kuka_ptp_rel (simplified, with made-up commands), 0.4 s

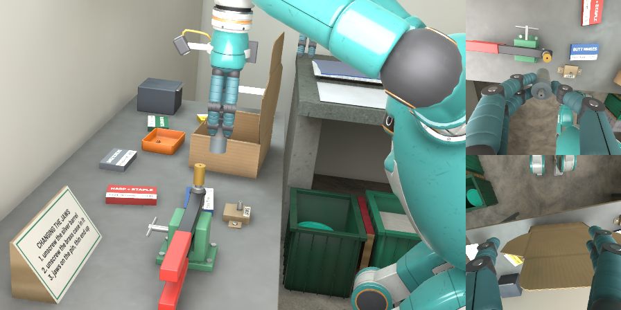R joints 152 63 -74 113 129 -99 -2, 364 -76 279, 0 0 -100, 0 100 0, 126, tips 0 -75 146, 12 74 147, -12 74 147. L joints 149 106 -96 104 110 -104 131, 445 410 216, 1 -1 -100, 19 -98 1, 16, tips 0 17 145, 12 -17 147, -12 -16 147. Torso joints 320. Base. Camera 261 1222 480, 18 -92 -35, -97 -23 10

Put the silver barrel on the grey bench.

L: PTP_REL {A1 -3.49, A2 8.79, A3 3.33, A4 10.25, A5 -0.04, A6 0.45, A7 -44.09}
L: GRIP(1.8)
